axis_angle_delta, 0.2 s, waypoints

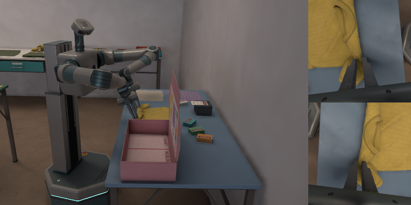R 498 -104 27, 34 17 -92, 89 25 37, 10. L 446 95 28, 38 -3 -92, -90 -25 -36, 17. Base. Camera 1037 -1705 752, -24 91 -34, 97 26 3

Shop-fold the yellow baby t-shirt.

right position: -0.1 0.0 -0.1; rotation: -0.24 0.95 0.19 3.0; gripper: 1.6
left position: -0.4 0.0 -0.1; rotation: -0.36 0.93 0.00 2.4; gripper: 2.2
